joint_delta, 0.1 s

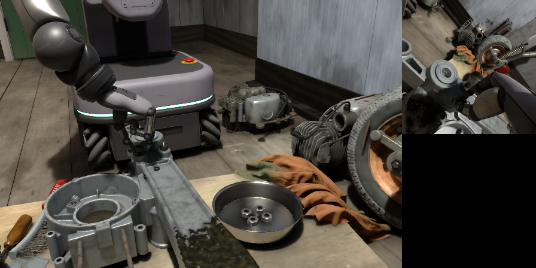R joints 108 23 24 76 11 -38 -105, 536 -99 212, 0 0 -100, 14 99 0, 5, tips 13 27 104, 13 51 105, 5 37 55, -8 35 49. Torso joints 158. Camera 1096 -178 465, -87 30 -39, 34 94 -4

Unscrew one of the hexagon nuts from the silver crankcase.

R566532484690623840668504t500497500i500501500m500500500r500500501
